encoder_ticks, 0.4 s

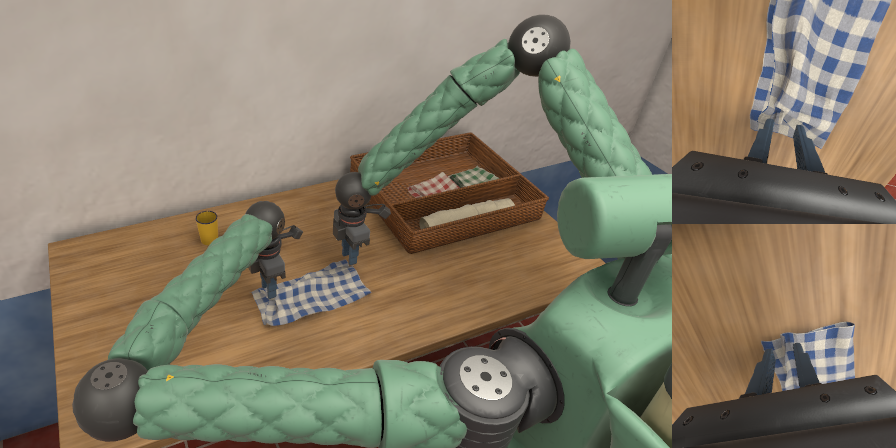R joints 131 -1 -140 106 -46 42 160, 671 107 50, 0 0 -100, -100 6 0, 27. L joints 92 65 -95 119 89 -87 141, 660 341 50, -1 0 -100, -100 5 1, 29. Torso joints 538. Base. Camera -225 696 1019, 67 -40 -63, -49 -87 4
3537,2036,454,3254,1521,2521,3872,27,3094,2791,969,3406,3060,1060,3655,29,538,0,0,2048

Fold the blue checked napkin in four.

3520,2023,437,3255,1509,2495,3881,27,3081,2787,947,3398,3040,1087,3653,26,539,0,0,2048
